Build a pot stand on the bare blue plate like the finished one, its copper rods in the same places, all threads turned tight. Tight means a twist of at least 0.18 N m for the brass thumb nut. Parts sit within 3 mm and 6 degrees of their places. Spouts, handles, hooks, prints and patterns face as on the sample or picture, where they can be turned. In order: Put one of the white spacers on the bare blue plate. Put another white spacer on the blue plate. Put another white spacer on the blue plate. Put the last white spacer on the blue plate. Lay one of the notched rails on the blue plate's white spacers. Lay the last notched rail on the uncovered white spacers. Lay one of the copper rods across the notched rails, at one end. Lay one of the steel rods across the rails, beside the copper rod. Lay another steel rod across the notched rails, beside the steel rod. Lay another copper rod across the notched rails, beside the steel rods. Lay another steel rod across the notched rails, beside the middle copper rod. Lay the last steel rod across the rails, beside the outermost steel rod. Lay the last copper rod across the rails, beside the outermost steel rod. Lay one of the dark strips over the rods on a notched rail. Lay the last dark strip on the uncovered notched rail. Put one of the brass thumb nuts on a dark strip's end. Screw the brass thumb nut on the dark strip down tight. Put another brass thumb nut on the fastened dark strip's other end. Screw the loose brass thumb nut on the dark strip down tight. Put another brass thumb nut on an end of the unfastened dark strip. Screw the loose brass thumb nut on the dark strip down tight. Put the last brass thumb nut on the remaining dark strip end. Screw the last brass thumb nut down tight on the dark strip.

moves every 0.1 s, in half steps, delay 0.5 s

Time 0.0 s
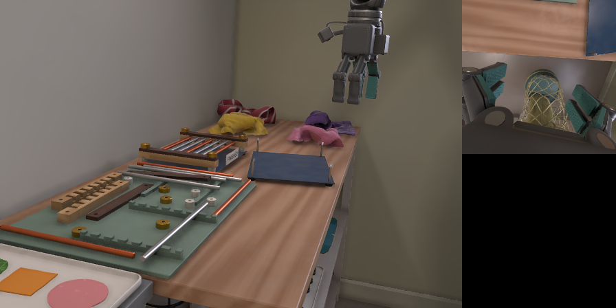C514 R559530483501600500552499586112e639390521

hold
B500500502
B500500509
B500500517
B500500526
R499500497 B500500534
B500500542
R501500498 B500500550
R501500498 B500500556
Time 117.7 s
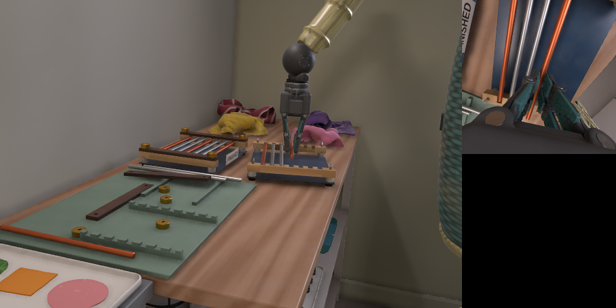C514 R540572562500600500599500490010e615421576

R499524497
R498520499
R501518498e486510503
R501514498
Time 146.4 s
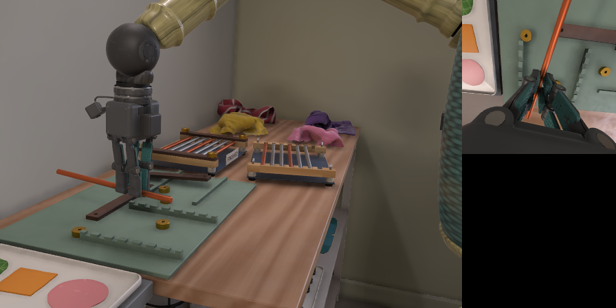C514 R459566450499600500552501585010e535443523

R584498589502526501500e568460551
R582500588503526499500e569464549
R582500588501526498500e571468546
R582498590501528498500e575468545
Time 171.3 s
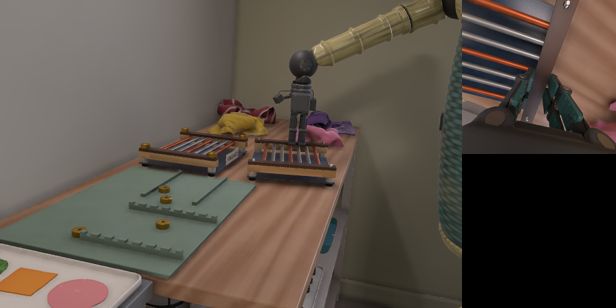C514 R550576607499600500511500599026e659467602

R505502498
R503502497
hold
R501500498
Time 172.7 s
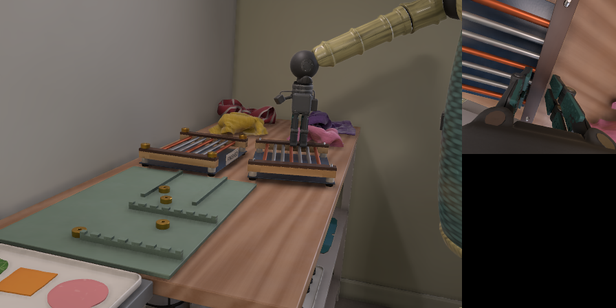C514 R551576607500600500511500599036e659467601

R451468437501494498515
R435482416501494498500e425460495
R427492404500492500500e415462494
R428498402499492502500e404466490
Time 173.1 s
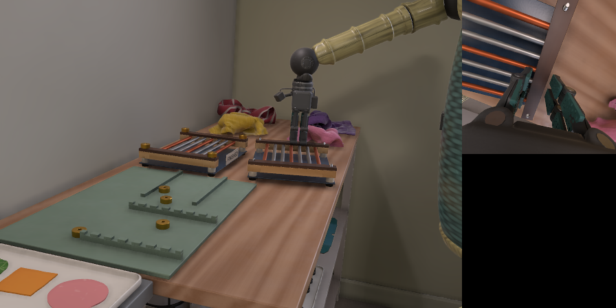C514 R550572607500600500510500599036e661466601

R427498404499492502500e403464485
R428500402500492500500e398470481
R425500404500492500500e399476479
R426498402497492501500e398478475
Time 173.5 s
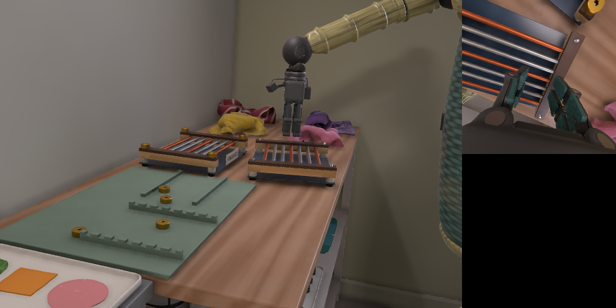C514 R539566591500600500506500600051e645457599

R426498402497492501500e398480470
R427500404499492502500e396484463
R425500404499492502500e400488460
R425498404499492502500e402494459
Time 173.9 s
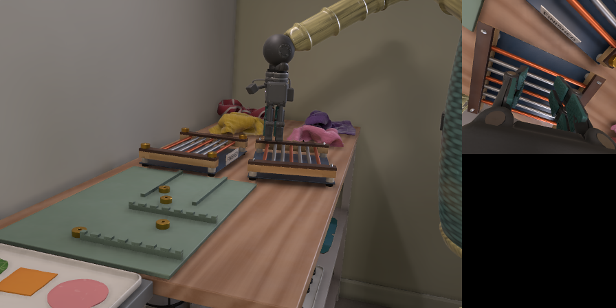C514 R525566573500600501500499600051e628451596

R425498404499492502500e404496455
R425500404499492502500e407498452
R426500402499492502500e407500446
R425498404499492502500e410502443
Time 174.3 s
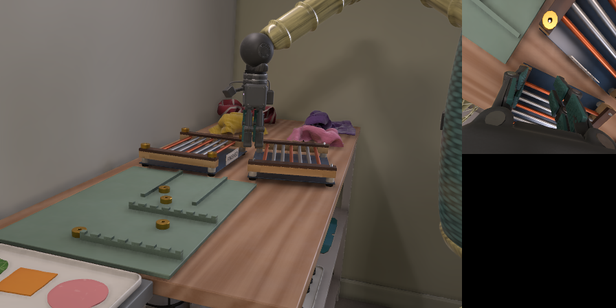C514 R507566549500600501493500600051e599445587

R427498404500492500500e413508442
R427498404500492500500e416510439
R427504404499492502500e419514438
R430508408499492502500e423518437
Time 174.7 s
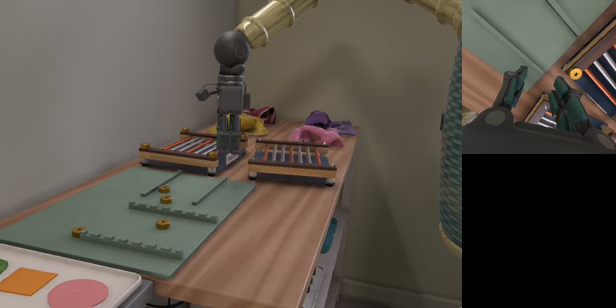C514 R491566527500600501487499599051e578444575

R440518422499494502500e435522446
R455530443499496502500
R474532467499496502500
R490524488
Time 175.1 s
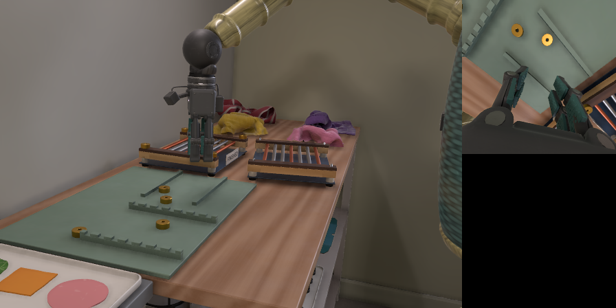C514 R475566505501600501481499598051e558447561

R499514497
R500508500
R500504500
hold
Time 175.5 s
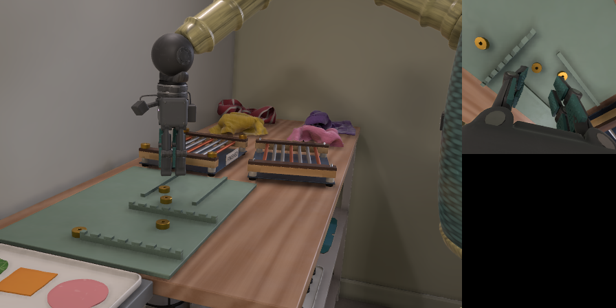C514 R464571490501600501476500597051e546452551

hold
hold
hold
R500512500500506500500
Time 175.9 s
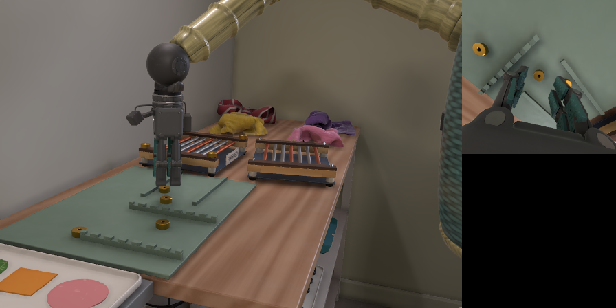C514 R463574489500600500476500597051e545453550

R501526498500512500500
R501538498500512500500e488522498
R500542500500510500500
R499532502
R500520500
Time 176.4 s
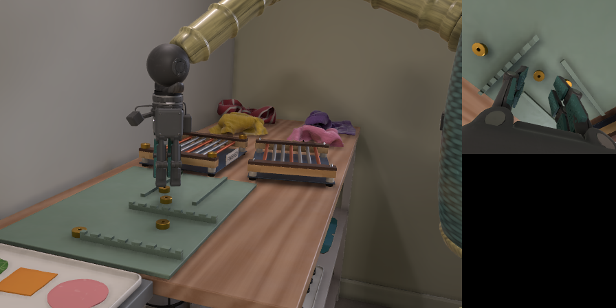C514 R463574489500600500476500597051e545453550

R501510498
R500506500
hold
hold
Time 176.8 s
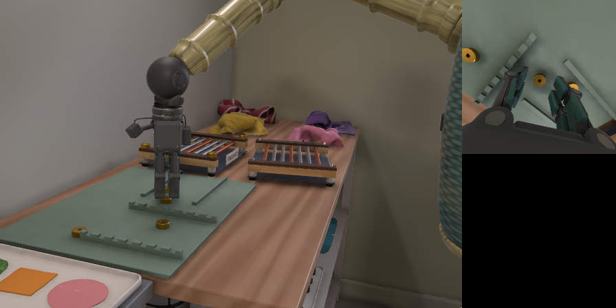C514 R463583489500600500484500599051e542457549

hold
R501498498500500500464
hold
hold
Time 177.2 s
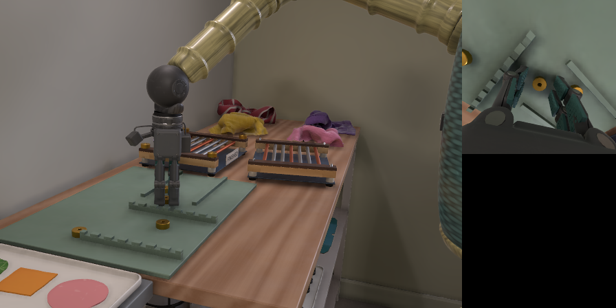C514 R463585489500600500484500599051e542458549

R500500500
hold
hold
R500488500500500500492
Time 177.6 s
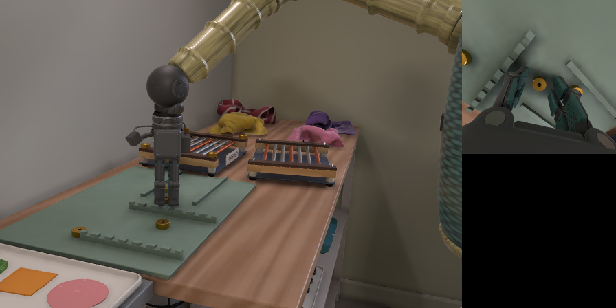C514 R463585489500600500484500599030e542458549

R500468500
R501444503500498500500e520474510
R506426507500496500500e528468517
R515426527500484500500
R533444559501464498500
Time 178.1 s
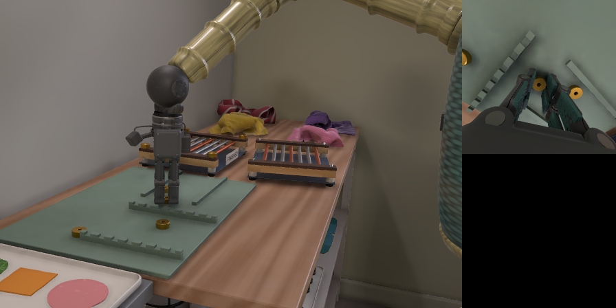C514 R463585489500600500484500599022e542457549

R546464588499448497500e575498579
R555484604498440499500e583516591
R559498612500436500500e587522588
R559502612501434498500e588522580
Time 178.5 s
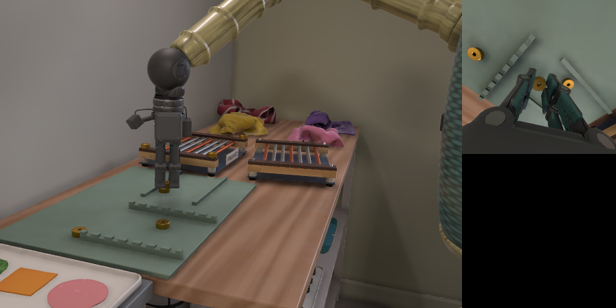C514 R464571490499600500481500598022e548450553

R557500609501434498500e589520572
R557500609500436500500e592524568
R559500610500436500500e594528563
R559500612503434499500e594528557
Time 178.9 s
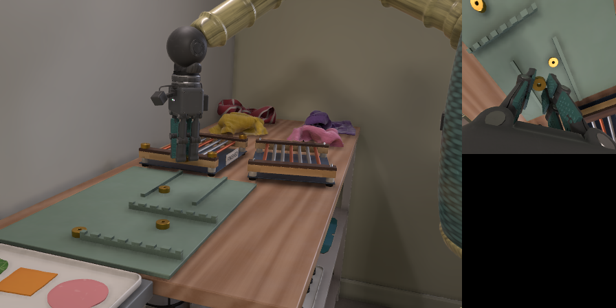C514 R474565510499600500444500583022e566452571

R557500609503434499500e594528550
R557500609501434498500e594530546
R557500609500434500500e594528539
R557500609500434500500e593526532
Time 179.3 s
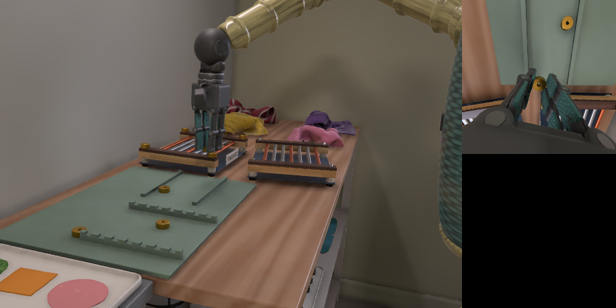C514 R487565535500600499411500546022e587457587

R557498609502434501500e588528527
R557498609503434499500e585530523
R557500609501434498500e580528519
R557502609500436500500e574528515
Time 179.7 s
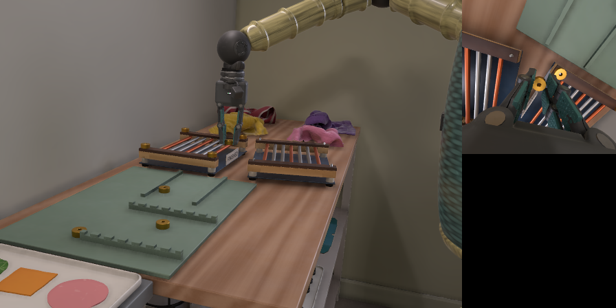C514 R499565560500600500400500498022e608464598

R551504598502442501500e562526510
R540508575502452501500e547522507
R526510550503468499500e528516504
R513512528503482499500e512510502
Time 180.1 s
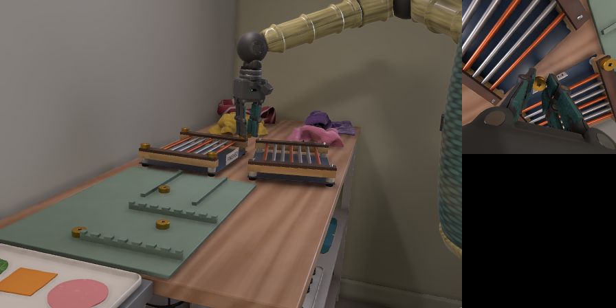C514 R512565585500600500414500450022e627471603

R504508512500492500500
R501506503500496500500
R501502498
hold
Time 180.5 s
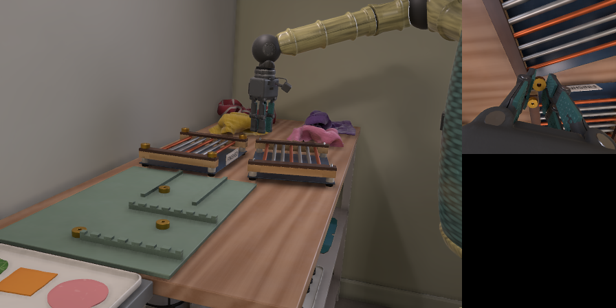C514 R522567605500600499440499420022e639476605

hold
hold
hold
R493502506
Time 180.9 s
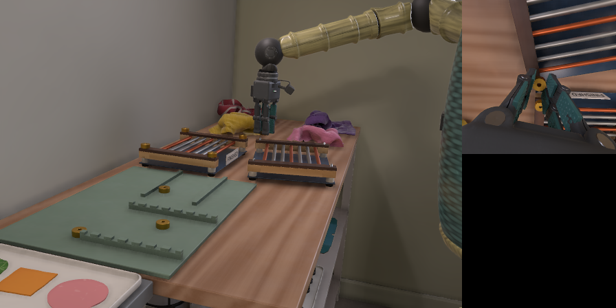C514 R524569608500600500445500416022e639477605

R487506512
R487510512
R489510511
R496510505
R500510500
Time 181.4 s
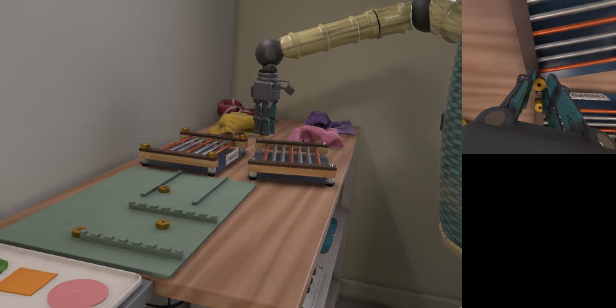C514 R523569608500600500445500416022e638477605

R500508500
R501506498
hold
hold
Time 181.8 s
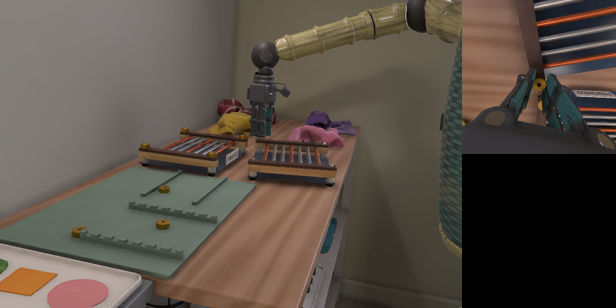C514 R521572610500600500445500416022e635477605

R501506498500542500500
R501506498500586500500e498498499
R501506498500600500500
R501506498500600500500e496494499
R501506498500600500500
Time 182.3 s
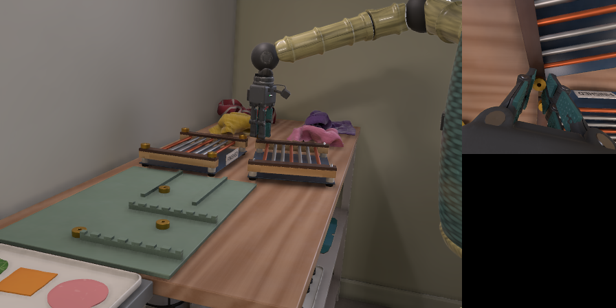C514 R521572610500600500445500416022e635477605

R501504498500602500500e496494499
R501504498500602500500
R501504498500600500500e494492498
R501504498500600500500
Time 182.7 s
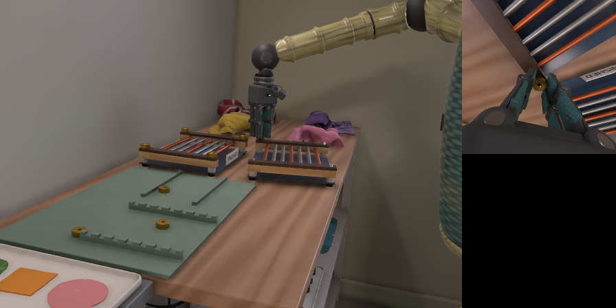C514 R521572611500600500408500461022e635475605

R499502497500602500500
R499502497500602500500e471448485
R499502497500602500500e450406468
R498500499500604500500e439394458
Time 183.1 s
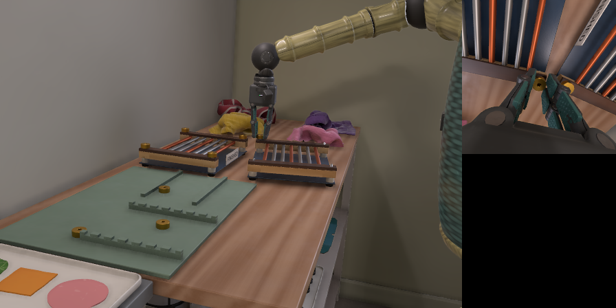C514 R521572610500600500407499536022e634473604

R498500499501606498500
R500500500501606498500
R499498502498606499500
R499498502500608500500e472466479
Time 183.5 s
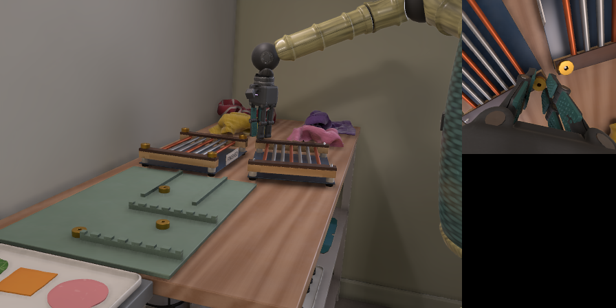C514 R521572610499600500457500590022e629462601

R497496501500610500500
R499496502500610500500e467462475
R499496502500610500500
R499494502500610500500e459460468
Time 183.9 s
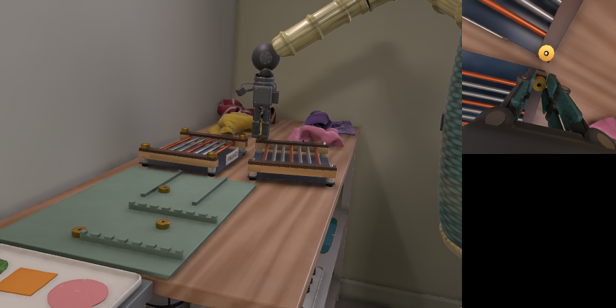C514 R521572610500600500535500594022e620448594

R499494502500610500500
R499494502500610500500e453460461
R499492502501610498500e451462458
R499492502503610499500e447462454
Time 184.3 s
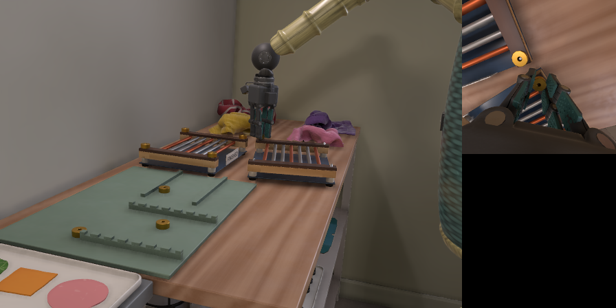C514 R521573610500600500593500537022e613440588

R499490502503610499500e444464449
R499490502501606498500e442466449
R499490502501572498500e457476460
R499490502503528499500e481488482
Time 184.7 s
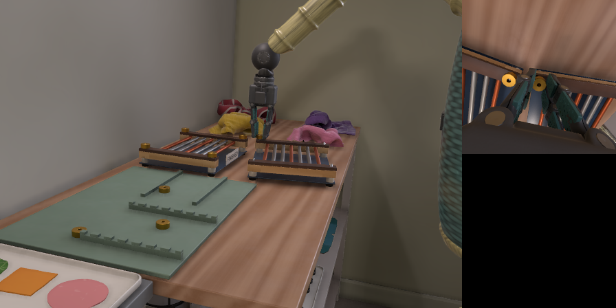C514 R521573610500600499590500455022e603432580

Re496494494
hold
R499490502500500500510
R497492501500498500509
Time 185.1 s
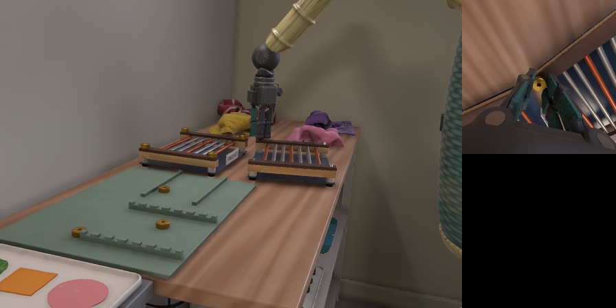C514 R521573610500600499531500405022e593426571

R498496499501494498500
R501504498501462498500
R499504497500420500500
R501502498500398500500e554530544
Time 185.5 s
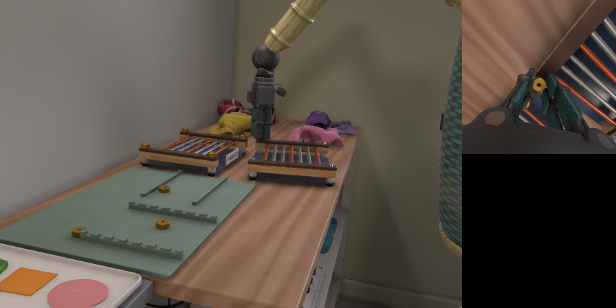C514 R521573610500600500525500403022e593426571

R502500501500392500500
R500500500500390500500e555536546
R499500497500392500500
R501500498500392500500e549540540
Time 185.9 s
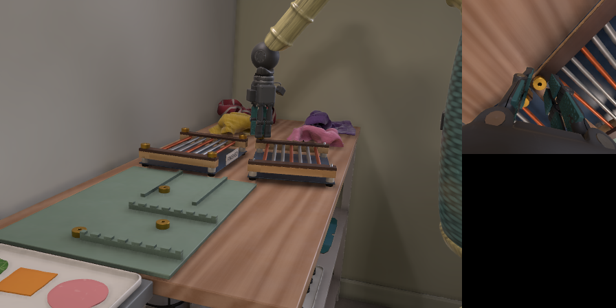C514 R521572610500600500545500411031e596428574

R501498498500392500500
R501500498500392500500e543542533
R499500497500392500500
R499500497500392500500e534540528
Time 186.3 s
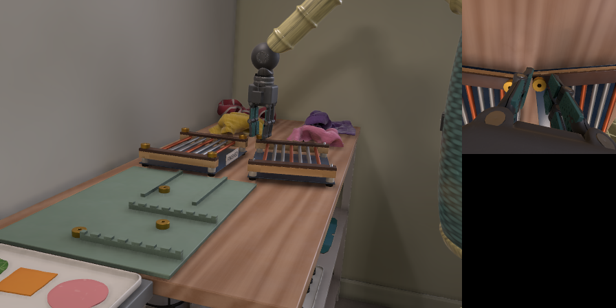C514 R521572611500600500596500472031e607435584

R499498497500392500500
R501500498500394500500e528536521
R500500500500396500500
R500500500500396500500
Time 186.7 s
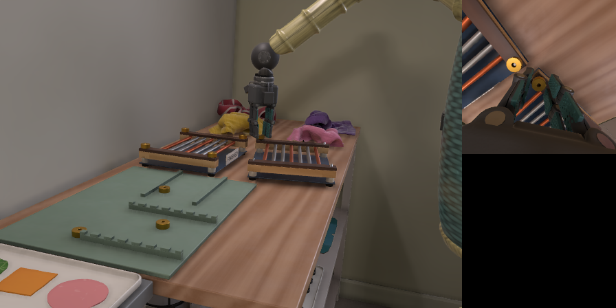C514 R521573610500600500585500552031e617444591

R499500497500396500500e520532516
R500500496500398500500
R501498498500398500500e519530513
R500498500500398500500
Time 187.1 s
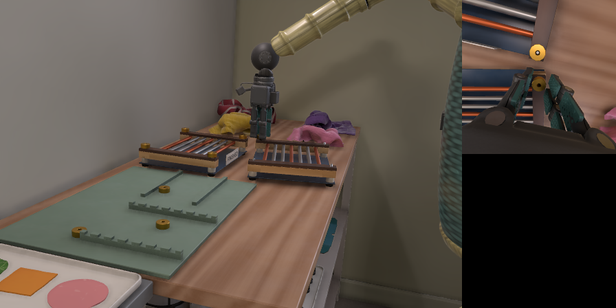C514 R521572610500600500521500598031e623452596

R500500500500396500500
R499500497500396500500e512522509
R500500496500398500500
R501500498500398500500e512524509
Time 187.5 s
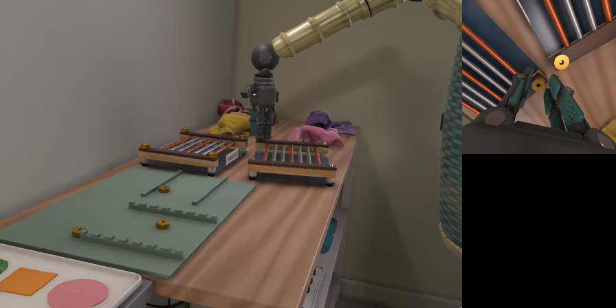C514 R521572610500600500445500583031e627458599

R500498500500396500500
R500500500500410500483
R499498497500450500500
R499498497500484500500
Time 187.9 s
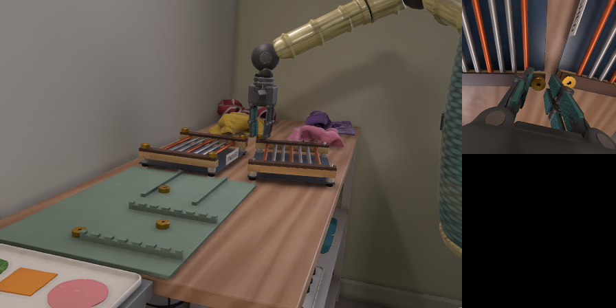C514 R521573610500600500402500520031e629463601

hold
hold
hold
hold
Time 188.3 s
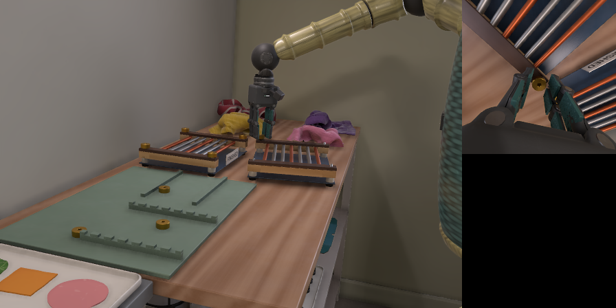C514 R521573611500600500412500453025e631466602

R499498497500544500500e498498499
R499498497500588500500
R499498497500600500500e491484495
R499498497500600500500
R499498497500602500500e490480492
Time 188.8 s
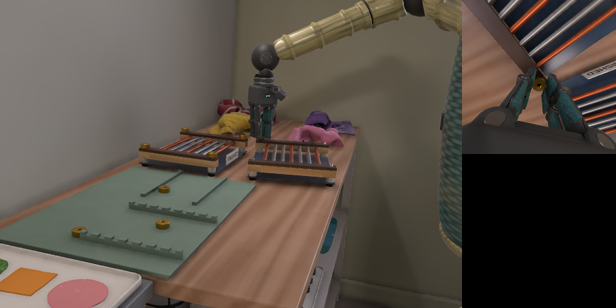C514 R521573611500600500413500450023e631466602

R498498499500602500500
R498498499500602500500e490480492
R498498499500602500500
R498498499500602500500e487474489
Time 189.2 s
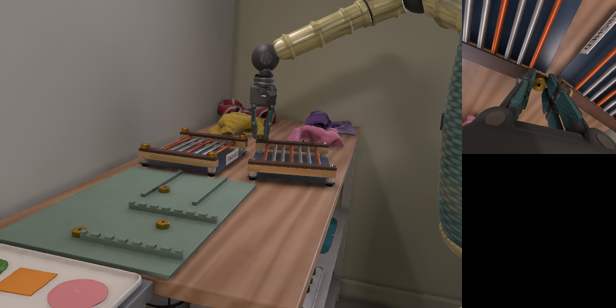C514 R521573611500600500400500509023e630464601

R498496499500602500500
R498496499500602500500e483474487
R498496499500602500500
R498496499500604500500e480470484
